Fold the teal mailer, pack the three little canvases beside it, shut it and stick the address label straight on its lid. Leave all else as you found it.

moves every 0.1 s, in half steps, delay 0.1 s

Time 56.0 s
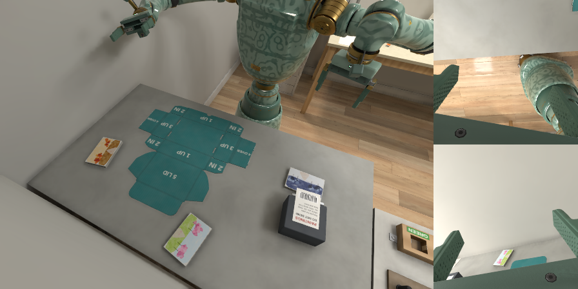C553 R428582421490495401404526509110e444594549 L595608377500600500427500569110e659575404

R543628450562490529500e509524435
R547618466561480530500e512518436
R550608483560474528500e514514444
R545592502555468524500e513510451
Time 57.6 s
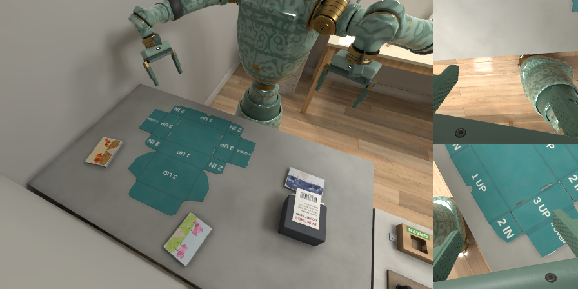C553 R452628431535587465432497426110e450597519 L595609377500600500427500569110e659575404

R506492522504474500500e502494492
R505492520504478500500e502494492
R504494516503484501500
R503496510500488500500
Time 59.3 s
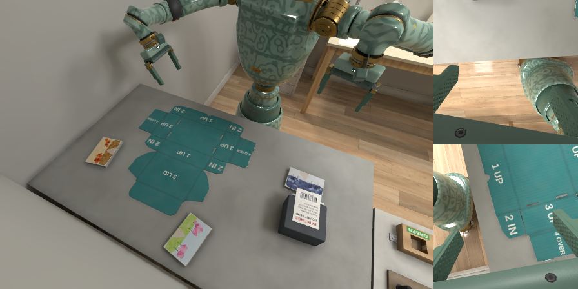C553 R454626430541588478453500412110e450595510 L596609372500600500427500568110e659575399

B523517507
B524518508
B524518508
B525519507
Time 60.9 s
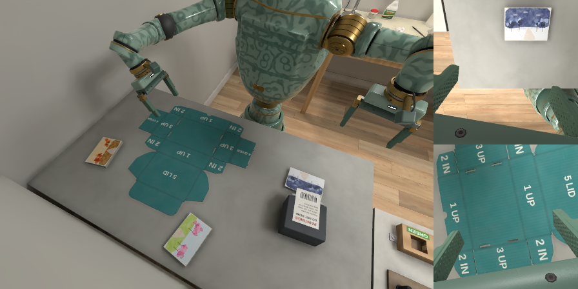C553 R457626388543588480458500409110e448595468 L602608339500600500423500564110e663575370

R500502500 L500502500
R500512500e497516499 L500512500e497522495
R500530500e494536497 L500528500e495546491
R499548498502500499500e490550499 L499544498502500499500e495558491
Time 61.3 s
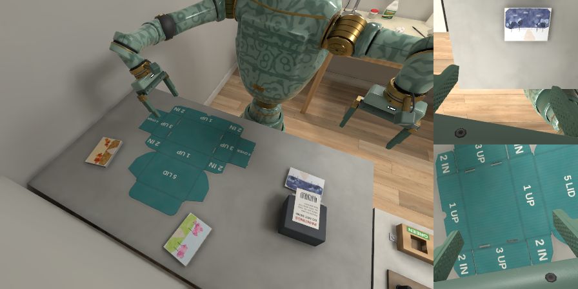C553 R457627388543588480458500409110e448596468 L602610339500600500423500564110e663577369

R499554498e488554500 L499552498e496562493
R501548502e487552501 L500550500e499560494
R501540502e485546502 L501542502e499552494
R501534502e485542502 L501536502e497548495
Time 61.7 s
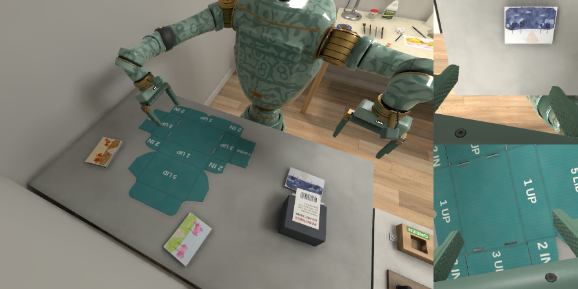C553 R456639388543588481458501409110e445608468 L601621338501600501423500564110e662590368

R501536502e485544502 L501538502e498550497
R501528502e483538503 L501530502e497548495
R501514502498500501500e486524503 L502514503498500501500e498534497
R501500502
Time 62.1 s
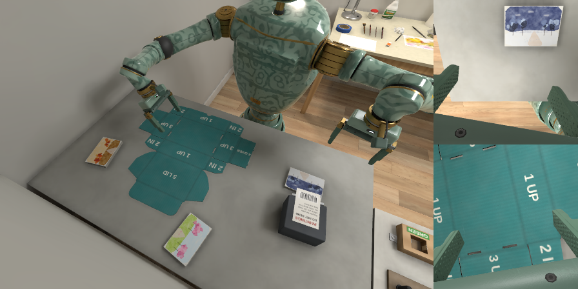C553 R456647388543588481458501409110e442617468 L601629338501600500423500564110e662600367

R502494503
hold
hold
R500504500500500500480 L493502504500502500500
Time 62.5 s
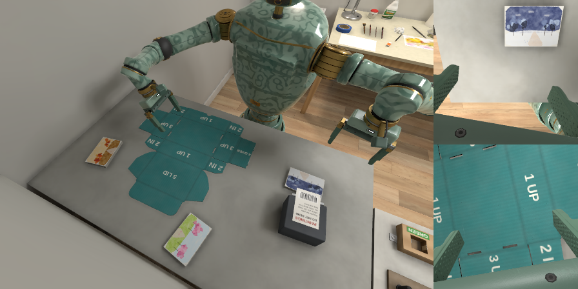C553 R457646388542588480458500409110e441618469 L602629339500600500423500564110e662602367

R500506500 L459512528500514500500
R499510503 L419522555499526498500
R497514502 L401528568497532499500
R497514502 L399530569498532501500
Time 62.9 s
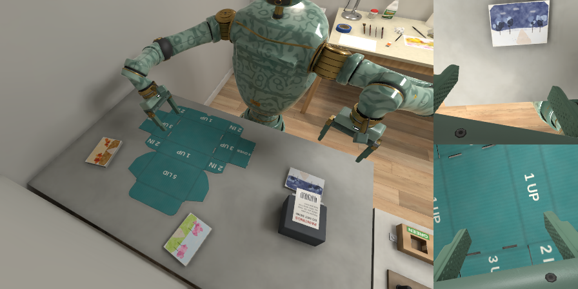C553 R457648388542588480458500409090e441619469 L593632345501600499430501571110e658601363

R501514502 L401528568498532501500
R501514502 L399528569498534501500
R498514504502500499500 L399528569501532502500
R498512504 L399530569501532502500
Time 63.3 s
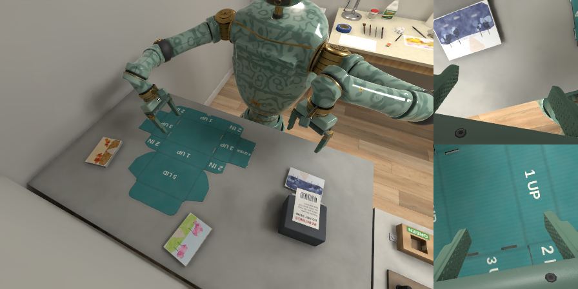C553 R456651388542588480458500409090e441620469 L571638360501600497449503586110e641598352

R499512503 L401528568498532501500
R501514502 L399528569498534501500
R499514503 L399528569499534503500
R499512503 L401530568499532503500
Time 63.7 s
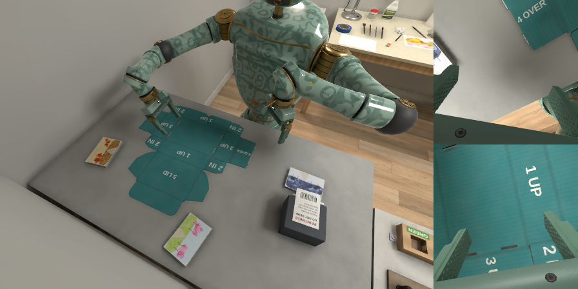C553 R456654389543588481458501409090e441622469 L550645375501600496472504596110e613597344

R499512503 L401530568498532501500
R499514503 L400528571498532501500
R499514503 L399528569499532503500e377532535
R501512502 L401530568499532503500e385540545
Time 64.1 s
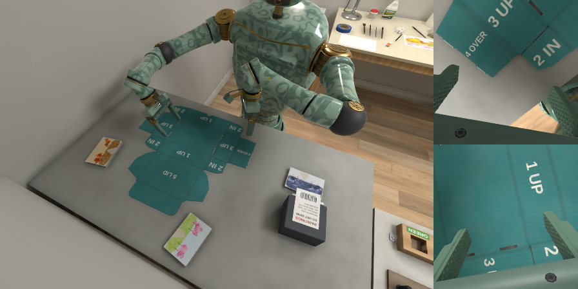C553 R455657389543588481458501409090e442624470 L528651390500600495496505600110e584600346

R499512503 L399530569498534501500e390538553
R499512503 L401528568498532501500e399536562
R499514503 L401528568498532501500e406540570
R501512502 L407526562499530503500e419538572
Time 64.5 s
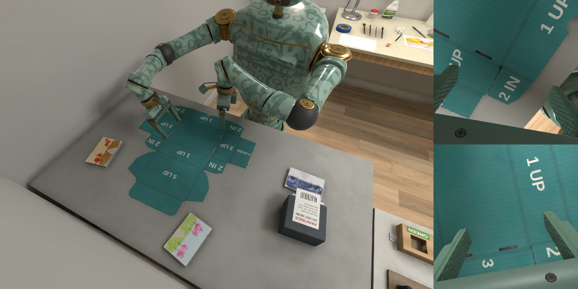C553 R455660389543588481458501409090e442625471 L507658405499600495521506598110e560608358

L442516540499520503500e453524547
R500500500500498500500 L480504514
hold
hold
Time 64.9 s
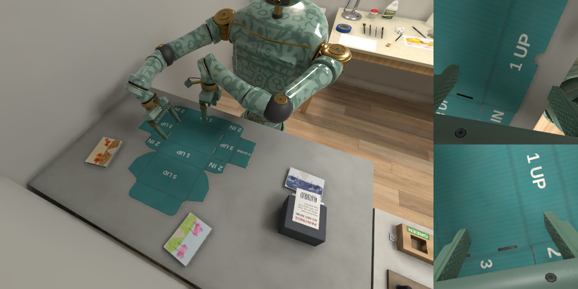C553 R455662390543588481459501409090e442626471 L494661414498600494535506593110e549613369

R534532478 L502546499498500501500
R562562460498502501500 L506588499
R548560471 L508580498499500503500
R517538490 L504548500e509544504
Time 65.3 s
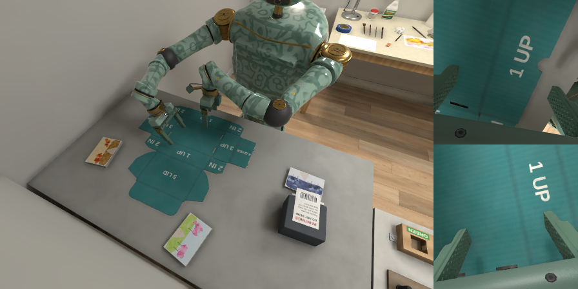C553 R461669385543588481458500409090e445631467 L494671414498600494535507593110e550620369

R503524501 L500520504
R499520503
R499522503
L501512502
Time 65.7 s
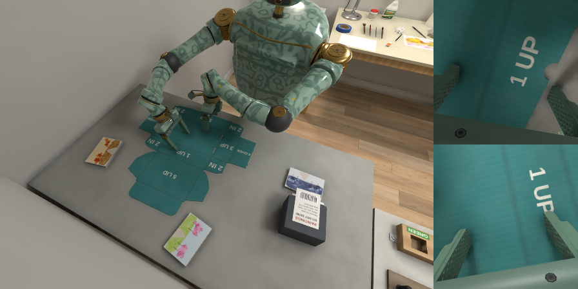C553 R464674383543588479458499409090e447634466 L495676413497600495535506593109e551625369

hold
hold
L493508488
L489504476497500502500
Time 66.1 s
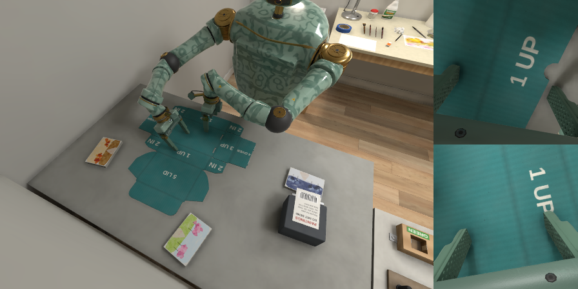C553 R464674383543588479458499409090e447634467 L495676413497600496535505593109e552625369

L488504475500498516500
L493502483505498529500
L494502485508500534500
L491502484508504534500
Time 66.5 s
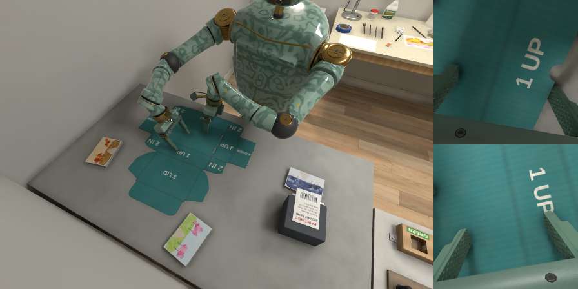C553 R463674383543588479458499409090e447634466 L494676412484599502535504594110e557629366

L486500487500514528500e541542491
L481496488493522520500e521528500
L481494490489524513500
L481490488487520510500
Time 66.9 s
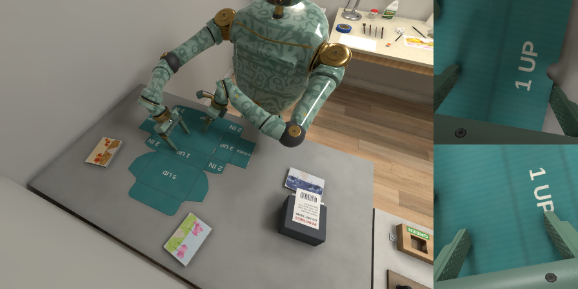C553 R463674383543588479458499409090e447634466 L492675412468594510546507589110e565638363

L487480485484508509500
L491468484482496508500
L496462481477484504500
L498458480474476499486
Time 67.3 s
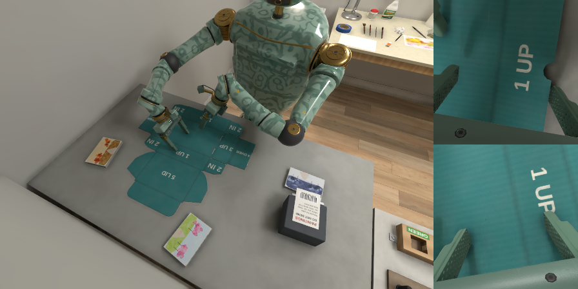C553 R463674383542588479457499410090e447634466 L492670411465594502550517585110e564635363

L495456471474474494500
L487458457475474489460
L482478457490484483460
L484498468508496477460
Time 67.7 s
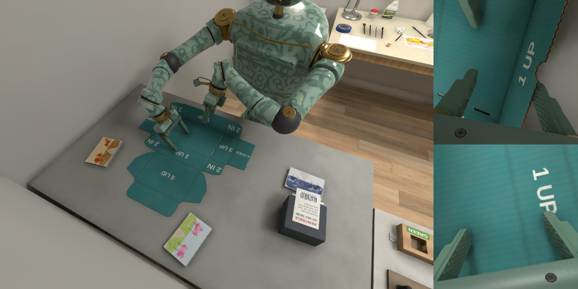C553 R463674383542588478457499410089e447634466 L491662406473594481537528589058e556620363

L487512473517500477500
L487518473519502480500
L486528471517502481500e497526511
L487532468512500484500
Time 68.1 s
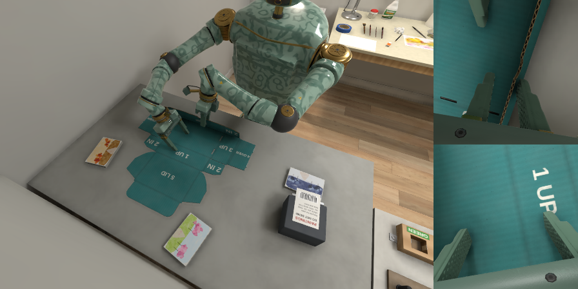C553 R463674383542588478457499410089e446634466 L488665401489599494541510591028e554620364

L490524478507500492500
L496504489502496496500
L501466495501472497500
L503428494501448495472
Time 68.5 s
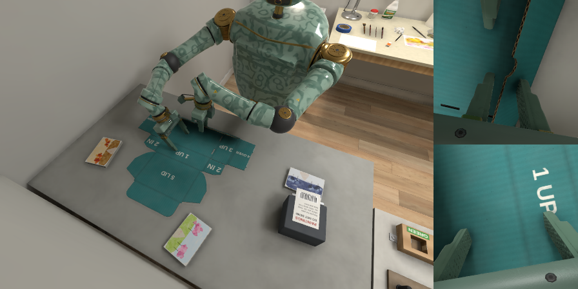C553 R463674383542588478457499410089e447634467 L487667398496600499538502592028e553623366

L510412497503438494500
L521414500505434493500
L546440508507434492500
L571468515507436492500
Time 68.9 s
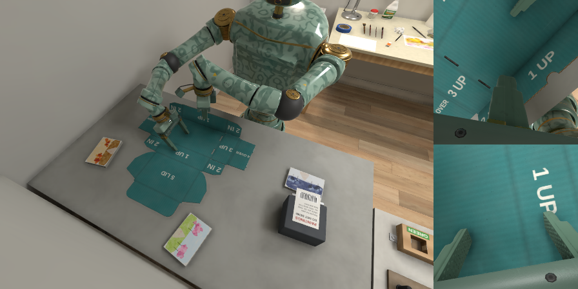C553 R463674383543588478457499410089e447634467 L491650398501600501492500600000e553605364

L584486519505436493500e551462464
L586496522505436493500
L587502524507436492500
L586504525508436491500
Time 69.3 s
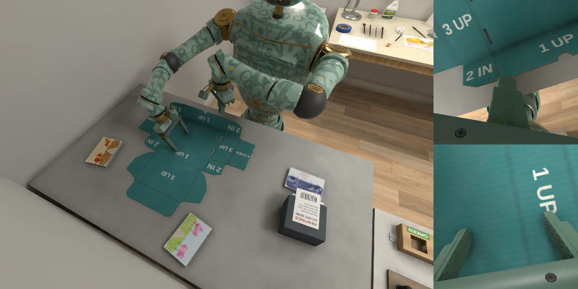C553 R463674383542588478457499410089e447634467 L509647402504600505447498585000e563595356

L587508527507436492500
L579516526507440492500e550488478
L564544523505450493500e532514484
L542572517501466495500e512536489
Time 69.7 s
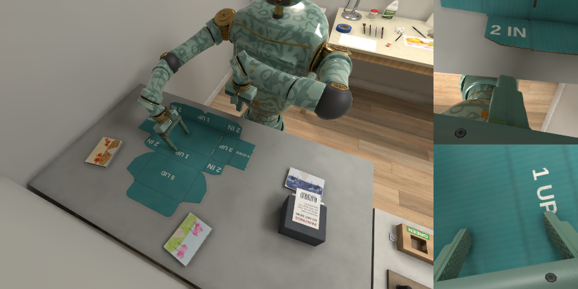C553 R463674383542588479457499410089e446634466 L527651407505599512414498551000e575590351

L519584510484484504500e484536500
L503584501468496513500e457524518
L489566485462500517500e455510521
L479546464463500516500e466506517
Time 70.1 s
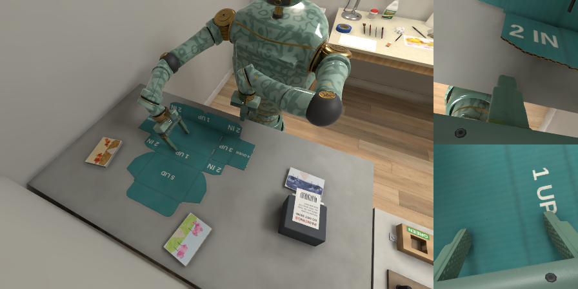C553 R463674383542588478457499410089e446634467 L530669409499600497409500541000e572597351

L465524426478500510500
L450510397
L444502410
L437500442
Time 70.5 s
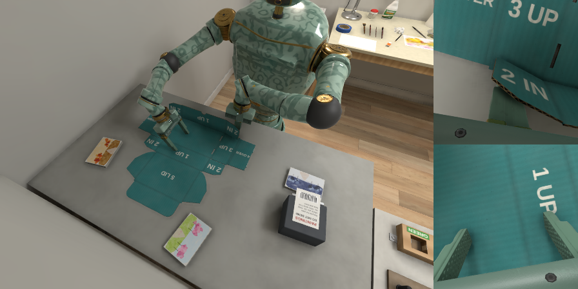C553 R463674383542588479457499410089e446634467 L522674392492598484409499541000e573599351

L431498475
L425498497
L428498523
L436500541e438510537
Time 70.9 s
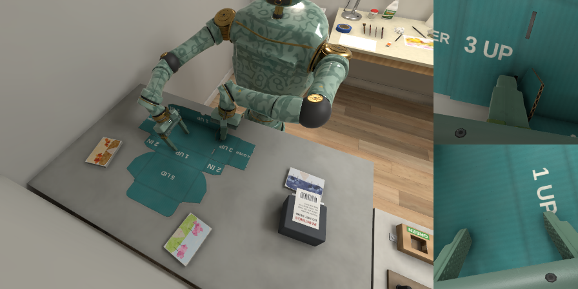C553 R463674383542588479457499410089e447634467 L506673388493598484409500541000e568601353

L457500550
L474500547
L474492510
L470478471
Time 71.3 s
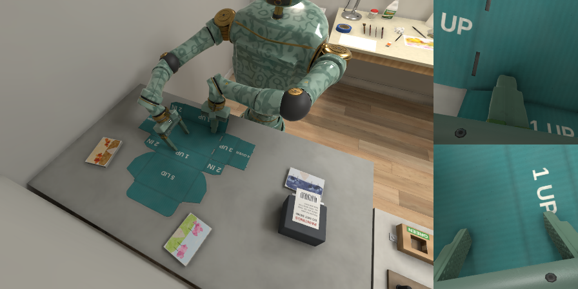C553 R463674383542588478457499410089e446634467 L498673398493598484409500542000e556602361

L475442461504502500500
L489410465509504500540
L500408452509504500540
L508430429509504500540
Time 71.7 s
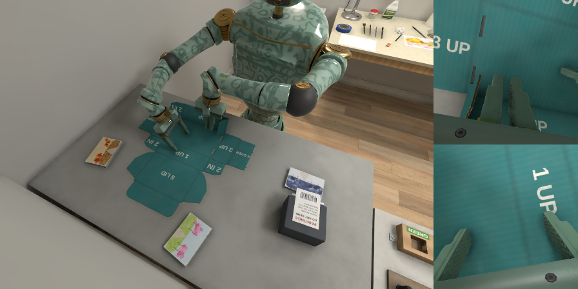C553 R463674383543588478457499410089e446634467 L493659390492599488410498543024e558596360

L516470408511504499540
L521508396509504500540
L519540397509504500532e547554469
L516562410509504500500
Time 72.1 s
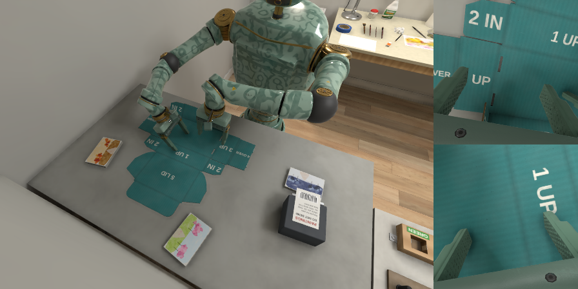C553 R463674383542588479457499410089e446634467 L497654369492600496411495546103e569596353

L512586436509502500500
L506596467508502498500
L500580488
L497550499
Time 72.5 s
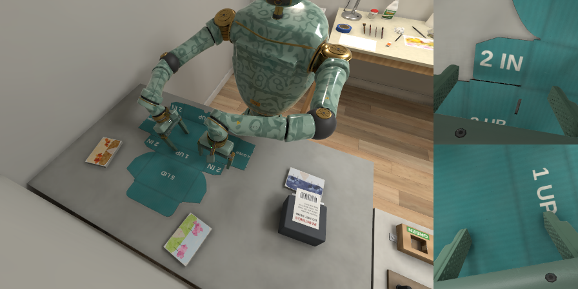C553 R463674383542588479457499410089e446634467 L499673358494600503412493547110e574610350

L499524503
hold
L500508500501500502500
hold
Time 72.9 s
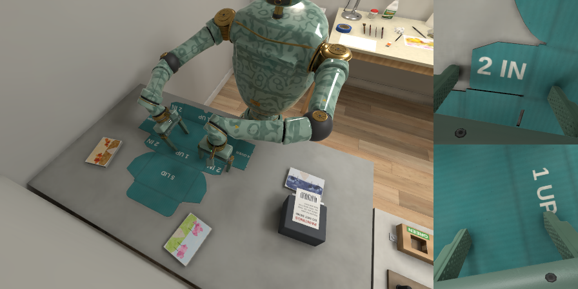C553 R463674383543588478457499410089e447634466 L499676358494600502412494548110e573613351

L497508502
L479506503501502502500
L462504506499506503500
L465504504487504510500
L482502501475502517500
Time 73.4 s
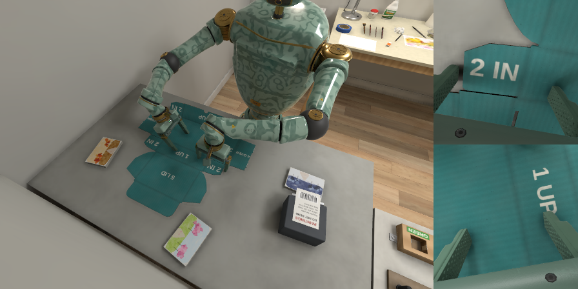C553 R463674383542588479457499410089e447634466 L495676358495600501413495549110e570613353

L488500502469502522500
L488498502471498521500
L483498498480486521500
L481494495490478519500
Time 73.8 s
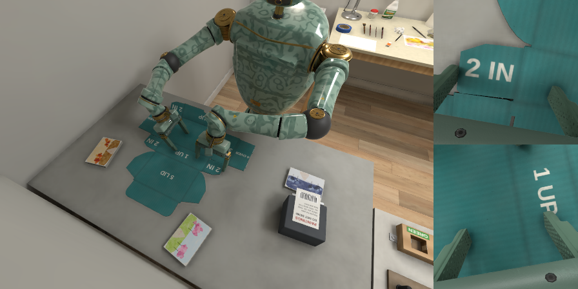C553 R463674383542588479457499410090e446634467 L494676358485597480413497548110e572612351

L482492497498476517500
L483488498502480515500
L484478504504492516500
L485470511511504519500
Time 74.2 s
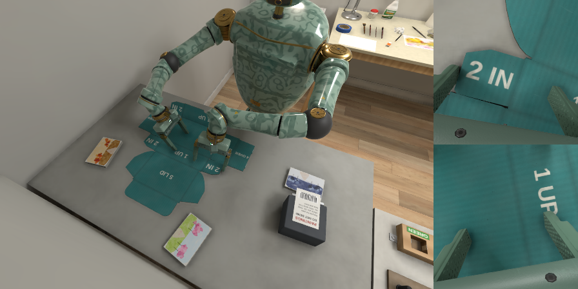C553 R463674384542588479457499410090e446634467 L493674355480594471406491533110e572611351

L487464514518514520500
L488462519522522518486
L479460524525524511500
L467464528526522506460
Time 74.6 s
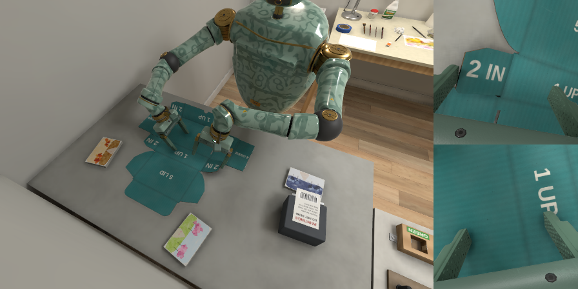C553 R462674384542588479457499410090e446634467 L492667357469593483411478540105e579610348

L467482519513512495460
L470498512502502483461
L473510509493496476500
L474520510489496476500
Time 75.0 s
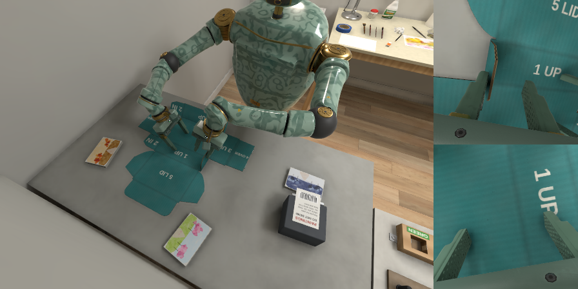C553 R462674384542588479457499410090e446634467 L486662361473596496414478546028e572608351

L472532511491496480500
L470538512493496483500
L475542509493498488500
L482542508495498491500
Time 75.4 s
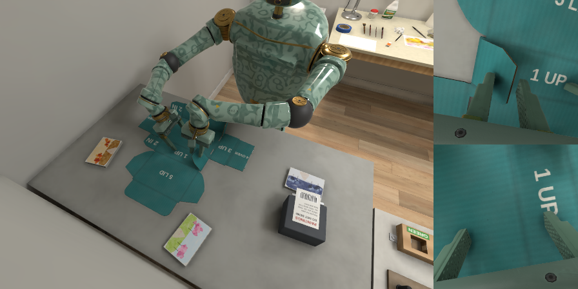C553 R462674384542588479457499410090e446634467 L480668364489599488410495544028e558608360

L490530503
L496508500
L499454498503502501500
L503404498506504499540
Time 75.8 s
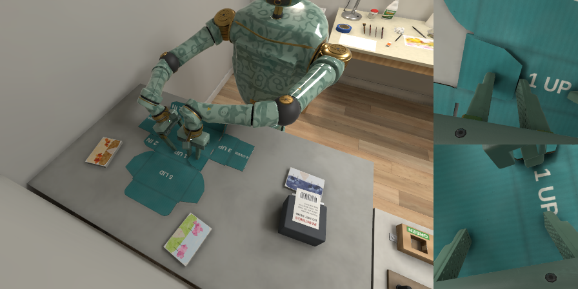C553 R462674384542588479457499410090e446634467 L477674365493599486410499543028e553611364

L526392497507504501540
L554410497507504501540
L587448492509504500540
L611486492509502500538
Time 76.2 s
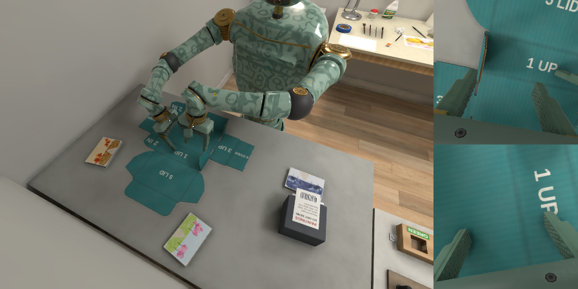C553 R462674384542588479457499410090e446634467 L483654365492599490411497546072e559599359

L623508497508502498500
L621520507508504498500
L612536519510504497500
L600556526510502497500
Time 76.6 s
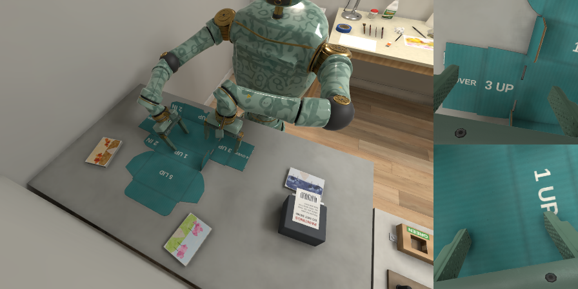C553 R462674384542588479457499410090e446634467 L508653365492600496412495548110e582598347

L569586520508502498500
L535604510508504498500
L512586505
L504552502
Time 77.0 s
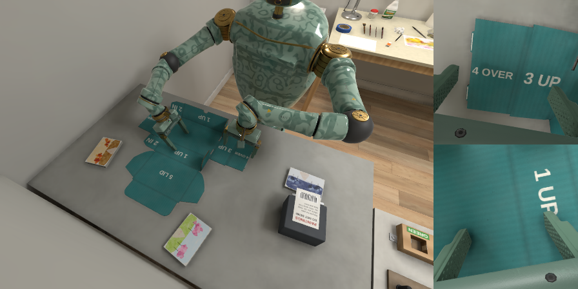C553 R462674384542588479457499410090e446634467 L523670369493600502413493550110e595609344

L502524499
hold
hold
hold
